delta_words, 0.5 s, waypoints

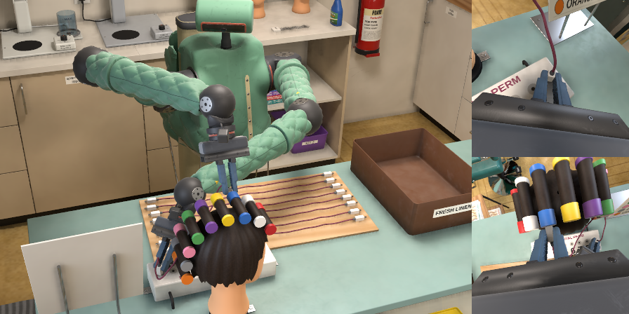R -12 874 1290, 15 88 -44, -95 0 -32, 12. L -193 1133 1311, -34 65 -68, -89 0 45, 12. Base. Camera 1210, 0 52 85, 100 0 0

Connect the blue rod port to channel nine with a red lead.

R left 1 down 1 tipaway 0 open 11 L up 1 near 1 tipaway 0 open 11 B500500500
